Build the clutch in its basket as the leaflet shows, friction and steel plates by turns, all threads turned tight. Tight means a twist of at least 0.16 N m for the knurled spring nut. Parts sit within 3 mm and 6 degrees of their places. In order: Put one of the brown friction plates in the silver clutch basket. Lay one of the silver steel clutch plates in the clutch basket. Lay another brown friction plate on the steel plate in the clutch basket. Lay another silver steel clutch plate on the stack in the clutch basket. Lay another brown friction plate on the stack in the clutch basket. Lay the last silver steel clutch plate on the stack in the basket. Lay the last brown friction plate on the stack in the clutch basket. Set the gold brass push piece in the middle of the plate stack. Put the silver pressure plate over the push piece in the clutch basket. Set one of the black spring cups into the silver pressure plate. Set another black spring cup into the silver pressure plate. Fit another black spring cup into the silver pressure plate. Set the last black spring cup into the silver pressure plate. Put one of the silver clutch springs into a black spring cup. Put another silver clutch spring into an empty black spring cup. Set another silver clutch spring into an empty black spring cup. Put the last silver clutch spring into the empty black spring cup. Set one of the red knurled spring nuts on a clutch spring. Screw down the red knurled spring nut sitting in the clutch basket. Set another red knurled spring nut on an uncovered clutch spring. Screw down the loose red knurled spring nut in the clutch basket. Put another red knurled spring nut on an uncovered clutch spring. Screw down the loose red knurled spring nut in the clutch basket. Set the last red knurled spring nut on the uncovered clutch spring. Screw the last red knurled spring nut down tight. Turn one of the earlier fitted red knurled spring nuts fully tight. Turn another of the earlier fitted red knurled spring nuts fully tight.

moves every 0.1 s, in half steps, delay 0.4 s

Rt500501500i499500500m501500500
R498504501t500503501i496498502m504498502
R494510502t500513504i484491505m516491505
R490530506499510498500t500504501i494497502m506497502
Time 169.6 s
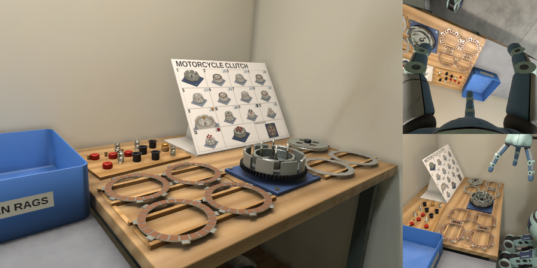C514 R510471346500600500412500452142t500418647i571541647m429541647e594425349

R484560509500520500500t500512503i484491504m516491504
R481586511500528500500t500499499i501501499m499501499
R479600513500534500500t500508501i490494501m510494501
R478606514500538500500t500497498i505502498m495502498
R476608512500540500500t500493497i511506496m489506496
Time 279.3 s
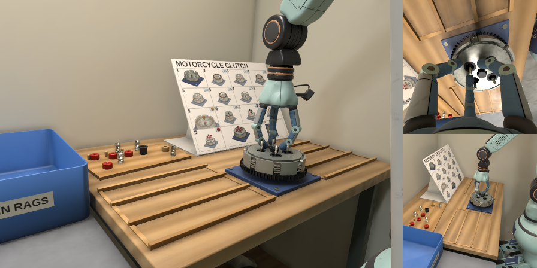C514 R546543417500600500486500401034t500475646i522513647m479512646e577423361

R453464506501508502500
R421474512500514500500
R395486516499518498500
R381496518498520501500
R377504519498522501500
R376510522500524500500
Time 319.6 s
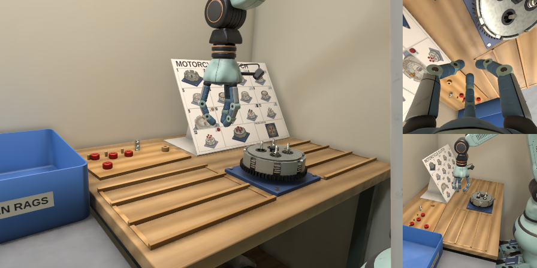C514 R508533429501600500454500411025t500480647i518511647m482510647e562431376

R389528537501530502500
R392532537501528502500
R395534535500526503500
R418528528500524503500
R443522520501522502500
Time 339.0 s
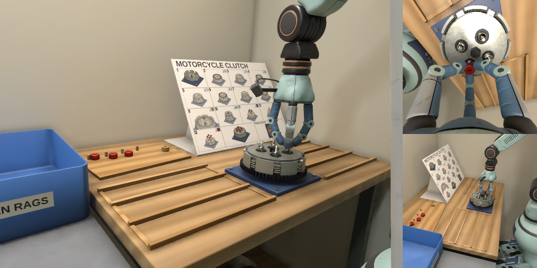C514 R552540409501600500547500588016t500484646i514508646m486508646e583421351

R500498500502614499500
R500498500500612500500
R500498500500612500500
R500498500502612499500
R500498500502604499500
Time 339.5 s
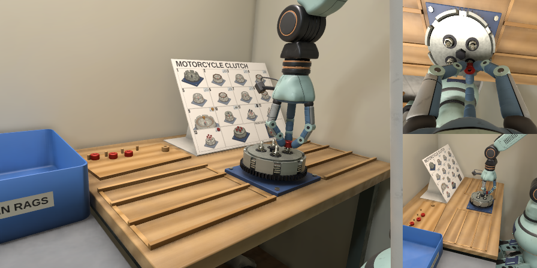C514 R552540409500600500600500503016t500485646i514508646m486508647e583421351

R500498500500566500500
R500498500500524500500
R500498500500504500500
hold
Rt500506497i492497496m509494495
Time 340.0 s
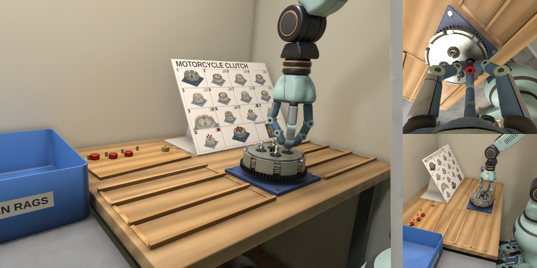C514 R552540409500600500564500423016t500485646i514508647m486509647e583421351

R499498498500494500500t500502499i497499499m503498499
R499498498500482500500t500499500i501501500m499501500
R500496500500442500500t500497500i502501500m497502500
R500494500500402500500t500496500i504502500m496503500
R500496500500384500500
R500500500500380500500m498501500
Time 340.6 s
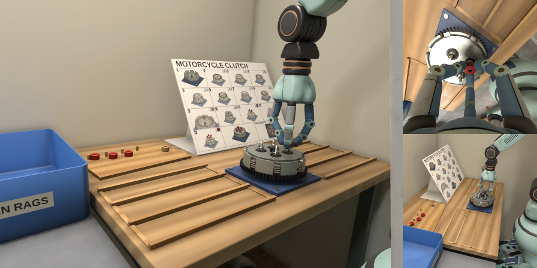C514 R552539409500600500566500424017t500484646i515509647m485509647e583421350

R500500500498380501500t500498500
R500500500498380501500
R500500500500380500500
R500500500500378500500
R500500500500380500500
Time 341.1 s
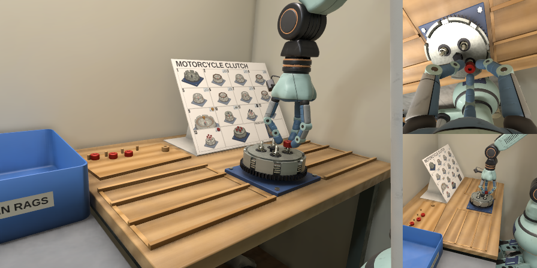C514 R552539409500600500600500508026t500480647i519511647m481511647e583421350

R500500500500380500500
R500500500500380500500
R500500500498380501500
R500500500498380501500
R500500500500382500500
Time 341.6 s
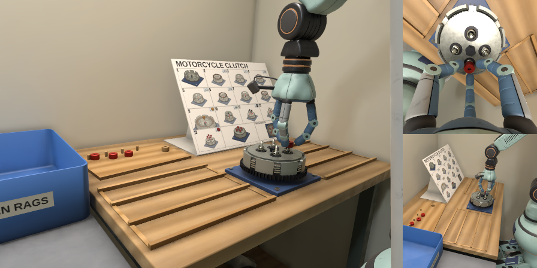C514 R552539409500600500536500593028t500478647i519511647m481511647e583421350

R500500500500378500500
R500500500500378500500
R500500500500378500500
R500500500500380500500
R500500500500380500500
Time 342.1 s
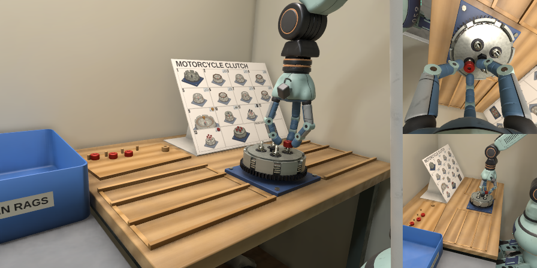C514 R552539409500600500433500574028t500478647i519511647m481511647e583421350

R500500500500380500500
R500500500500378500500
R500500500500380500500
R500500500500382500500
R500500500500380500500
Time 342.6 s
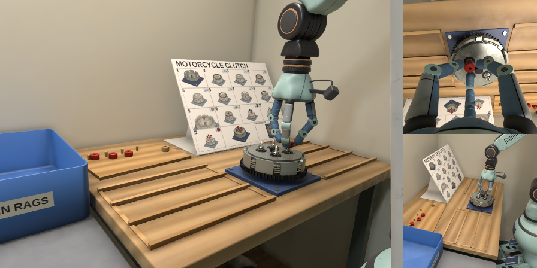C514 R552539409500600500404500471028t500478647i519511647m481511647e583421350

R500504500500378500500
R500506500500386500500
R500504500500430500500
hold
R500500500500496500500
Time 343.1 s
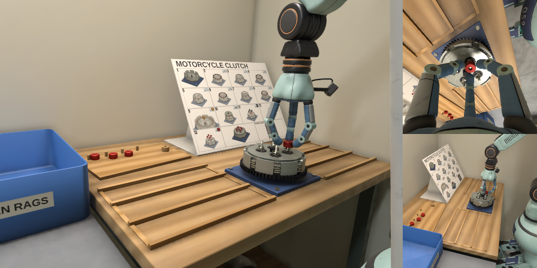C514 R552539409500600500484500401028t500478647i519511647m481511647e583421350

hold
hold
R500500500500506500500t500505500i495497500m505497500
R500500500500518500500
R500500500500554500500t500505500i495497500m505497500
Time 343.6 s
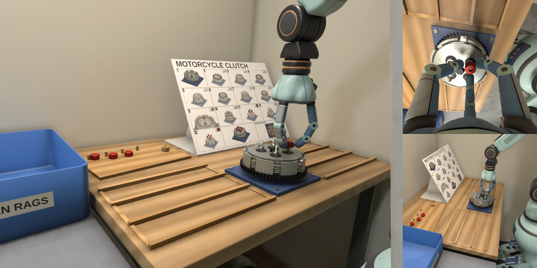C514 R552539409501600500527500404028t500478647i519511647m481511647e583421351

R500500500500592500500t500505500m505497499
R500500500500608500500t500501500m501499499
R500500500500610500500t500507497i488495494m509494495
R500500500500610500500t500514492i478490487m518489489
R500500500502610499500t500519489i473487482m524485484
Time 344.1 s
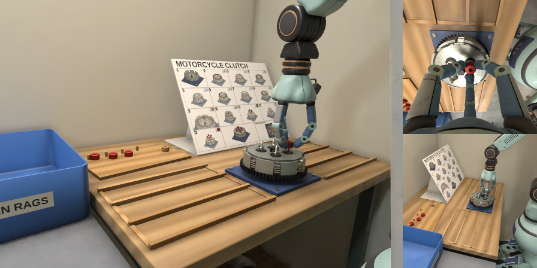C514 R552539409501600500498500400019t500483647i516509648m485509647e583421351

R499500498502612499500
R497498500500612500500
R498498501500612500500i474490484m522486485
R498498501500610500500
R498498501500612500500
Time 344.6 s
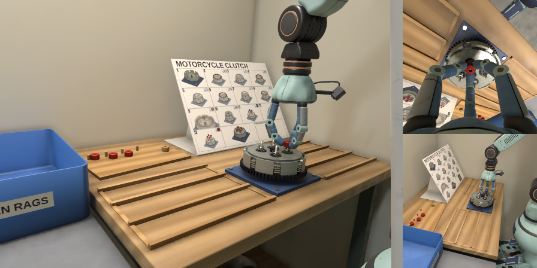C514 R552540409501600500414501449015t500485646i515506647m487508646e583421351

R498498501500612500500
R498498501500610500500
R498498501502610499500
R498498501502612499500
R498498501500612500500
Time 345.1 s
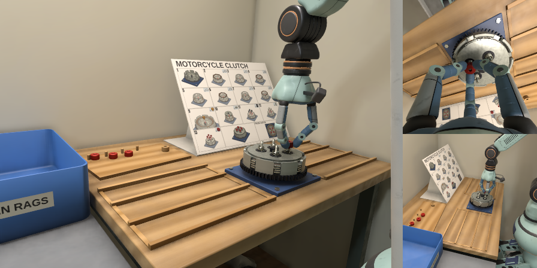C514 R552540409500600500413501549015t500485646i514506646m487508646e583421351

R500498503501610502500i474491484
R500498503500610500500
R498498501500612500500
R500498503502612499500
R500498503502610499500
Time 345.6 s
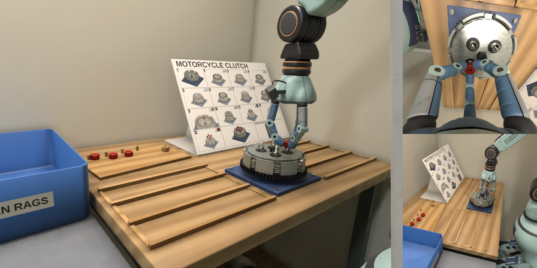C514 R552540408500600500497500600014t500485646i514506646m487508646e583421351

R500498500500612500500
R501498502500610500500
R501498502502612499500
R500498500502612499500
R500498500500610500500
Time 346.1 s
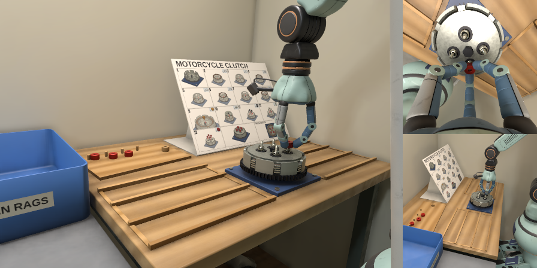C514 R552540409501600500584500554014t500485646i513507646m486507646e583421351

R500498500500610500500
R500498500502604499500
R500498500502566499500
Ri475491484m523486484
Rt500515492i477493487m521488487
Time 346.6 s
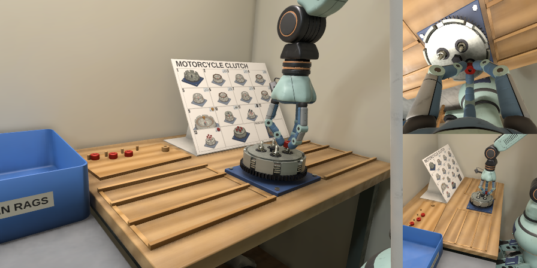C514 R552540409500600499590500456014t500485646i513507646m486508646e583421351

Rt500512494i481495490m517490490
hold
hold
Rm518490489
hold
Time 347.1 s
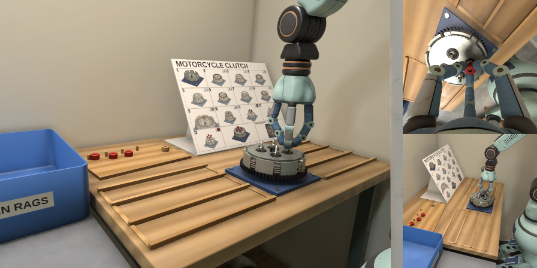C514 R552540409501600500566500424015t500485646i513507646m486508647e583421351

R499496498
hold
Rt500513493i480493489m519489488
Rt500515492i478492487m521488486
R500498500500498500500t500508496i488496494m511494494
R500498500500492500500t500499500i499500500m500500501
R500496497500464500500t500498500i502501500m498501500
R500492497500420500500t500496500i504502500m497502500
R500494500498392501500m497502499
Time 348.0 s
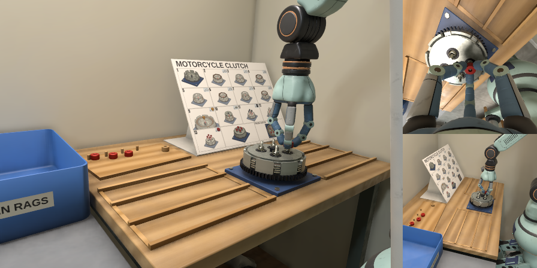C514 R552540409501600500566500425015t500485646i514508647m486508647e583421351

R500498500498382501500t500498500
R500500500500380500500t500498500i502501500
R500500500500380500500m499501500
R500500500498382501500
R500500500498380501500
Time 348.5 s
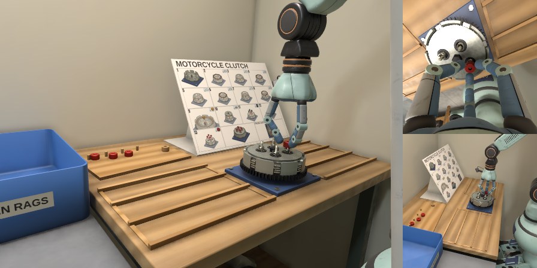C514 R552539409500600500599500488024t500481646i517510647m482510646e583421350

R500500500500380500500t500499501
R500500500500380500500
R500500500500380500500
R500500500498380501500
R500500500498382501500
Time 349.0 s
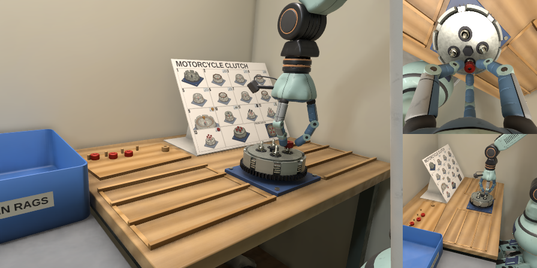C514 R552539409500600500554500584027t500479646i519511647m481511647e583421350

R500500500500382500500
R500500500500382500500
R500500500500380500500
R500500500500380500500
R500500500500380500500
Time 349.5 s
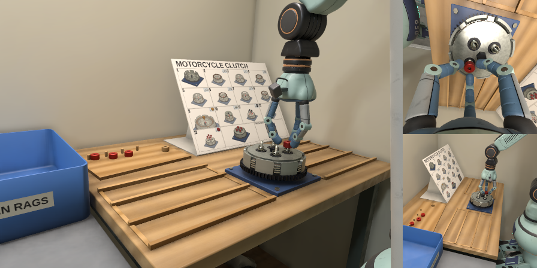C514 R552539409500600500449500586027t500478647i519511647m481511647e583421350

R500500500500382500500
R500500500500380500500
R500500500500380500500
R500500500500380500500
R500500500500382500500
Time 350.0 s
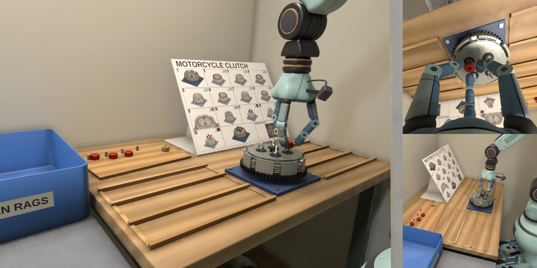C514 R552539409500600500400500491027t500478647i519511647m481511647e583421350

R500500500500380500500
R500502500500380500500
R500504500500380500500
R500506500500408500500
R500504500500454500500
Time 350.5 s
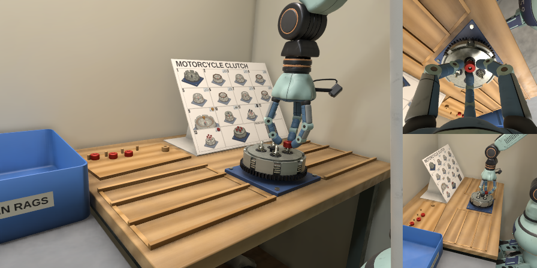C514 R552539409500600500464500407027t500478647i519511647m481511647e583421350

hold
hold
R500498500500508500500t500506500i495497500m504498500
R500498500500520500500
R500500500500554500500t500506500i495497500m504498500
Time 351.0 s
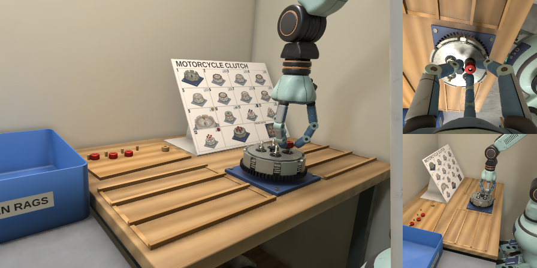C514 R552540409500600500528500404027t500478647i519511647m481511647e583421350

R500502500500590500500t500506499i494497499m504497500
R500500500500606500500t500501499i499500499m504497500
R500500500500612500500t500503499i497499499m501500500
R500500500500610500500t500510496i488494494m509495495
R500500500500612500500t500517492i479489488m517490489
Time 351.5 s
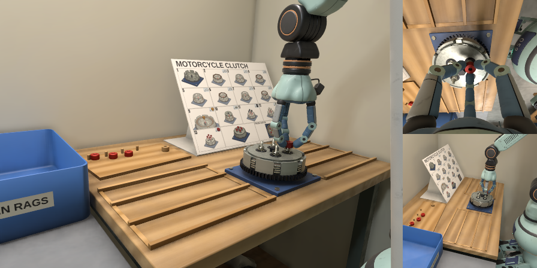C514 R552539409500600500490500401018t500484648i516508648m485509647e583421350

R499500498500612500500t500522488i473486482m523486483
R499500498500612500500
R497500500500612500500i474489483m522486484
R498500501500612500500m522486485
R498498501500610500500
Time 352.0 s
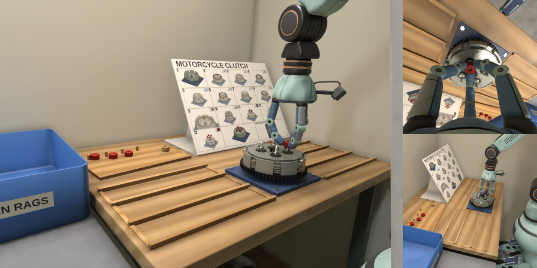C514 R552540409500600500409500458015t500485647i515506647m487508646e583421350

R498498501500610500500
R498500501500610500500
R498500501500612500500
R498498501500612500500
R498498501502612499500i474490484m521485485
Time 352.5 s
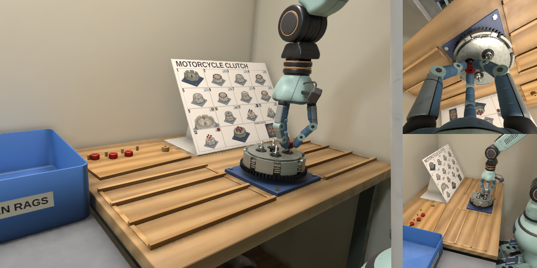C514 R552540409500600500418500557014t500485647i515506647m487508646e583421350

R498500501502610499500
R498500501500612500500
R500498503501612502500
R500500503502612499500
R501500502502612499500
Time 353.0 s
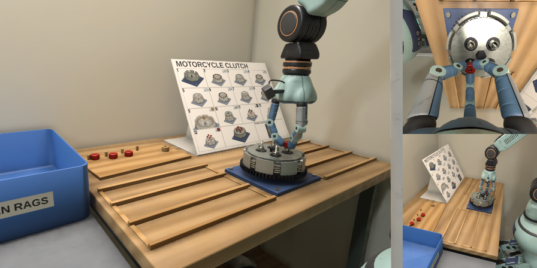C514 R552540408501600500506500600014t500485647i514506647m487508646e583421351

R501498502500612500500
R501500502500612500500
R501500502502610499500
R500498500502610499500
R500500500500612500500
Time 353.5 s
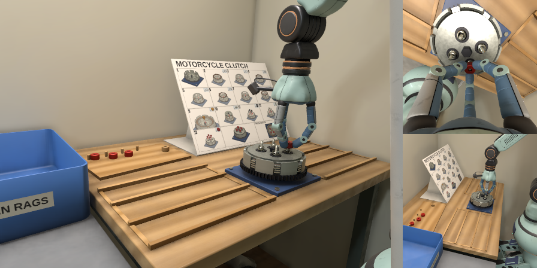C514 R552540409500600500589500545014t500485647i514506647m486508646e583421351

R500500500500612500500
R500498500502604499500
R502498499502566499500
R500500500500524500500t500520489i474490484m522485484
Rt500518490i477492487m520487486
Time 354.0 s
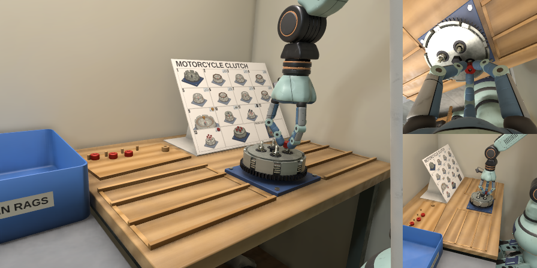C514 R552540409500600500584500446014t500486647i514507647m486508646e583421351

Rt500515492i479493489m517488489
Rt500511495i485495493m512491493
R500498497500494500500t500504499i495498498m505497498
R500498497500482500500t500499500i501500500m499500500
R500498500500442500500t500497500i503501500m498502500
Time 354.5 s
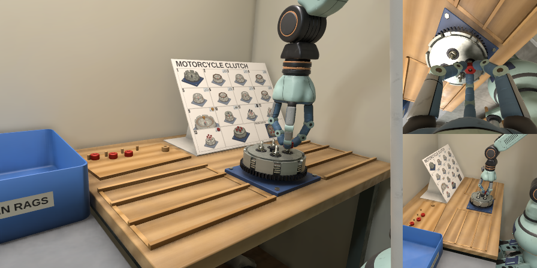C514 R552540409500600500565500424015t500486647i514507647m486508646e583421351

R500496500500402500500t500496499i504502499m496503499
R500496500500384500500t500495499i504502499m496504500
R500498500500380500500
R500500500498382501500t500498500i501501500m499501500
R500500500498382501500m501499500
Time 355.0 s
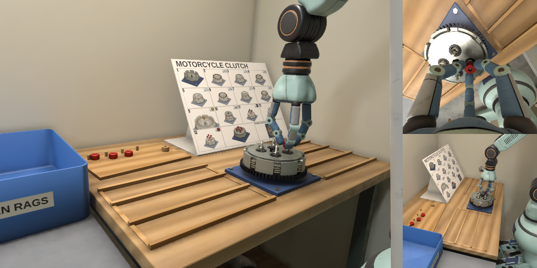C514 R552539409500600500585500447020t500483647i516509647m483509647e583421350

R500500500500380500500m501499500
R500500500500380500500
R500500500500378500500
R500500500500378500500
R500500500500380500500
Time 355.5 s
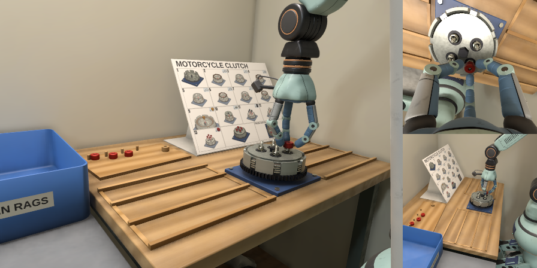C514 R552539409500600500579500561027t500478647i519510646m481511646e583421350

R500500500500380500500
R500500500500380500500
R500500500500382500500
R500500500499380498500
R500500500499380498500
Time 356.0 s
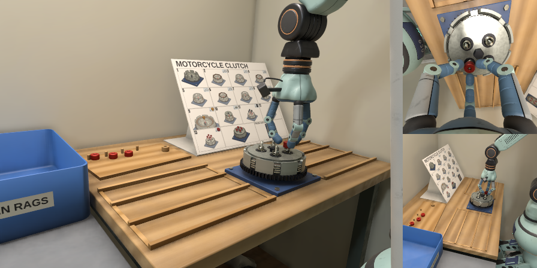C514 R552539409500600500479500598027t500478647i519510646m481511646e583421350

R500500500498382501500
R500500500498382501500
R500500500500382500500
R500500500500378500500
R500500500500380500500
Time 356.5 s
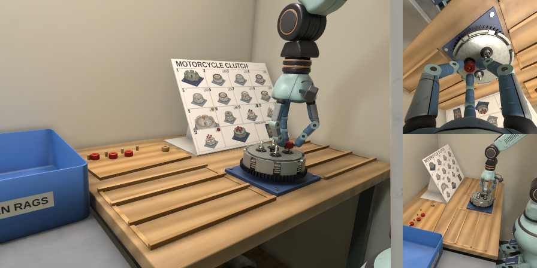C514 R552539409500600500403500524027t500478647i519510646m481511646e583421350

R500500500500380500500
R500500500500380500500
R500500500500380500500
R500502500500382500500
R500506500500390500500
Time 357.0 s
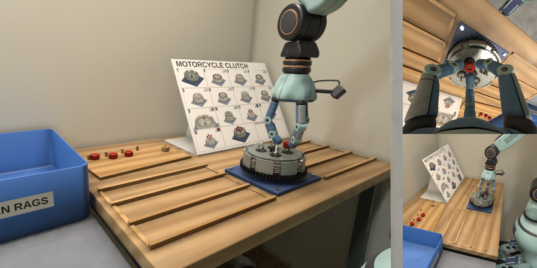C514 R552539409500600500435500424027t500478647i519510646m481511646e583421350

R500504500498430501500
R500502500500474500500
hold
hold
hold
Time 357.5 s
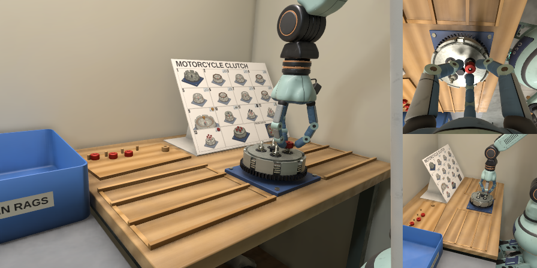C514 R552540409501600500525500403027t500478647i519510646m481511646e583421351

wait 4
R501500502500506500500t500505500i496498500m504498500
R501500502500518500500
R500500500500554500500t500505500i496498500m504498500
R500500500500590500500t500505500i496498500m504497500
R500500500500606500500t500501500i498499500m499500500
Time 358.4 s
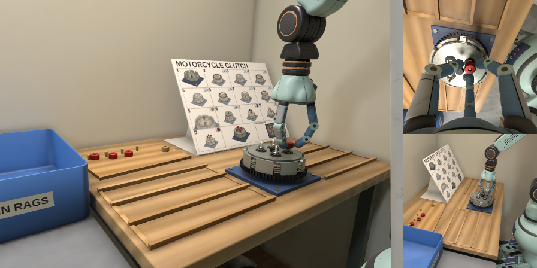C514 R552540409501600500527500404027t500478647i519510646m481511646e583421351

R500502500500610500500t500507496i490495495m509495495
R499502498500610500500t500513493i481491489m518489489
R499500498500610500500t500519489i475488483m524486484
R498500501500612500500t500518490i476489484m522486485
R498500501502610499500i476491485
